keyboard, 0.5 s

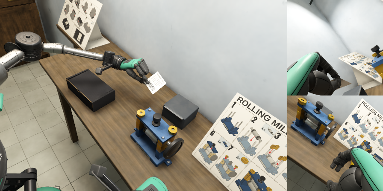R 48 588 211, -5 100 7, 73 -1 68, 28, tips 15 25 124, 24 68 125, 6 69 125, -10 40 66, -21 39 60. L 55 567 679, 71 51 -49, -42 86 28, 0, tips 15 -39 123, 17 -50 125, 6 -45 63, -10 -43 56, -22 -42 51. Base. Camera 1559, 5 69 72, 100 -7 0

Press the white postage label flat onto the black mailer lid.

B -53 88 10.5
